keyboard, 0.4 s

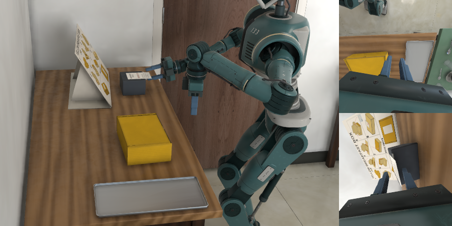R -59 893 2150, -96 21 -20, 21 98 4, 38. L 117 734 1468, 0 100 0, -6 0 -100, 22. Base. Camera 976, 2 46 89, 100 -4 0

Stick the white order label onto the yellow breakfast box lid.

R> x38
